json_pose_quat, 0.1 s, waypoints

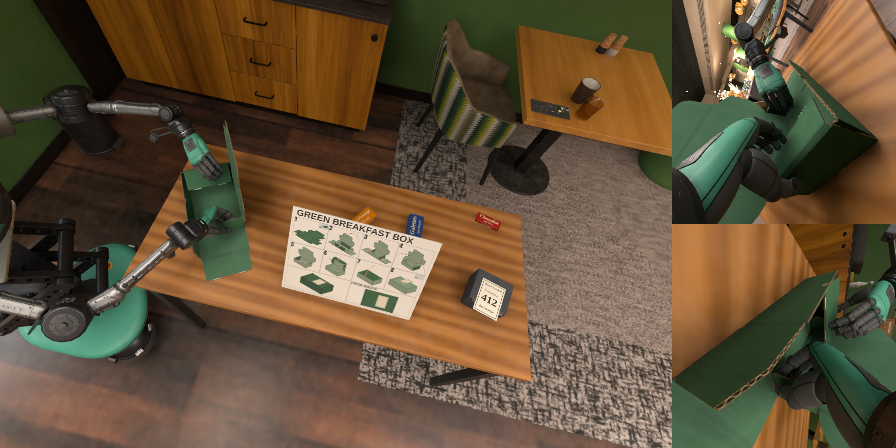R 701 -127 25, 66 -7 -75, -6 99 -14, 0, tips 15 41 124, 23 55 126, 4 53 124, -13 50 123, -28 50 109. L 694 85 76, 46 -16 -87, 3 99 -17, 54, tips 15 -13 124, 20 -85 125, 4 -80 125, -12 -81 122, -28 -83 109. Base. Camera 792 -728 1065, 23 43 -87, 94 -32 9
{"right": {"position": [0.701, -0.127, 0.025], "rotation": [0.349, -0.051, 0.934, -0.055], "gripper": 0.000, "thumb": [0.015, 0.041, 0.124], "index": [0.023, 0.055, 0.126], "middle": [0.004, 0.053, 0.124], "ring": [-0.013, 0.050, 0.123], "little": [-0.028, 0.050, 0.109]}, "left": {"position": [0.694, 0.085, 0.076], "rotation": [0.236, -0.007, 0.968, -0.084], "gripper": 0.054, "thumb": [0.015, -0.013, 0.124], "index": [0.020, -0.085, 0.125], "middle": [0.004, -0.080, 0.125], "ring": [-0.012, -0.081, 0.122], "little": [-0.028, -0.083, 0.109]}, "base": [0.000, 0.000, 0.000]}

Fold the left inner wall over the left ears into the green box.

{"right": {"position": [0.699, -0.126, 0.017], "rotation": [0.340, -0.050, 0.937, -0.058], "thumb": [0.020, 0.069, 0.110], "index": [0.021, 0.042, 0.120], "middle": [0.005, 0.044, 0.120], "ring": [-0.012, 0.046, 0.121]}, "left": {"position": [0.697, 0.088, 0.063], "rotation": [0.234, -0.008, 0.970, -0.070], "gripper": 0.039, "thumb": [0.015, -0.014, 0.125], "index": [0.023, -0.073, 0.125], "middle": [0.004, -0.080, 0.126]}, "base": [0.000, -0.001, 0.001]}
